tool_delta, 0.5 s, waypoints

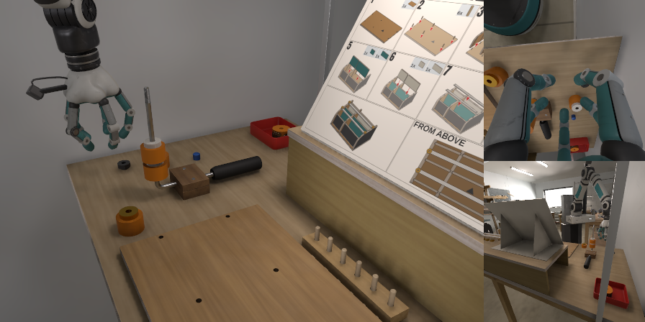R -288 338 777, 5 100 7, 50 -9 86, 59, tips 0 -37 146, 37 -12 146, 22 30 146, -22 30 146, -36 -12 146. Base. Camera 455, 0 45 89, 100 0 0

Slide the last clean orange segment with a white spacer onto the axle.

R475601541508501500495t500499500i499500501m499500500r500500500l501501501 B500500500
